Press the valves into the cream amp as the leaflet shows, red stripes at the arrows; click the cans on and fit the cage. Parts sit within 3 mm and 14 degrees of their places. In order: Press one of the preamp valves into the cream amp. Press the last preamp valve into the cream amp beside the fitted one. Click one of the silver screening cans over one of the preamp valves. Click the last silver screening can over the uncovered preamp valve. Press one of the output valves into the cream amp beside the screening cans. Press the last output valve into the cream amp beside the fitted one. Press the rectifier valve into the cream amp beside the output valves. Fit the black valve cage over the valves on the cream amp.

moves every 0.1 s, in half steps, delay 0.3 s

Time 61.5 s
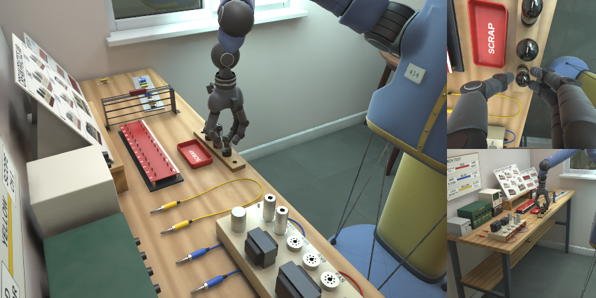C535 R497640465500600499583501556024t500476676i515524678m485523678e514514565

R503498499m500483494
Rt500520492i500485495
R503494499
R503478499
R505460496
R516448483497502505500t500518492m500484494
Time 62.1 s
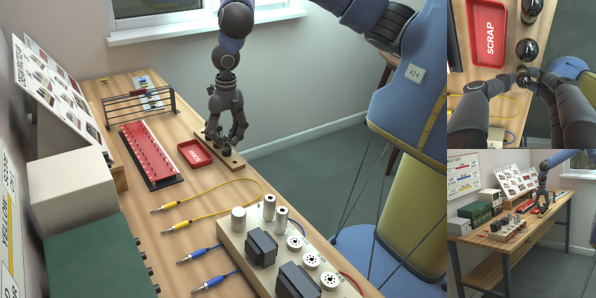C535 R497641465499600499583501556016t500481675i515520677m485520677e513514565

R528446469495506509500
R543442453492512516500t500517493i500486495e516468491
R554438438486518522500e517462484
R556438433482520522500e515468485
R554442433478520520500e513472489
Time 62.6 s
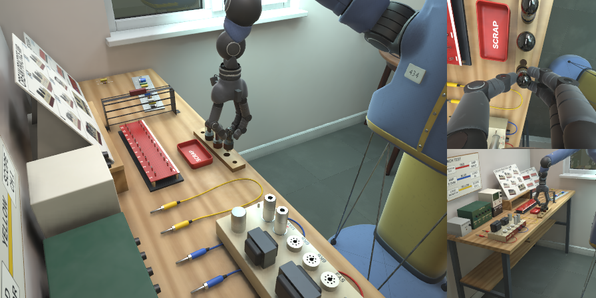C535 R500631461496600497584505554016t500481675i515520677m485520677e516510565

R549450438474520518500e510478490
R548452440473520517500e509478487
R546454439470520513500e508480484
R545456438469520511500e509482480
R546454436468520508500e506484476
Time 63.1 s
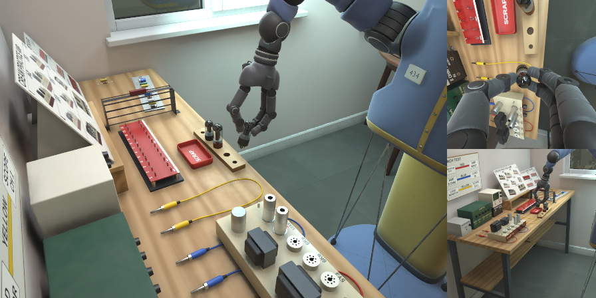C535 R513616444474595482589530535016t500481675i515520677m485520677e521499560

R546456431468518505500e504486471
R545456424469518499500e504486463
R547456421474518493500e504484454
R543456416487518482500e507482445
R542458409499516472500e507482431
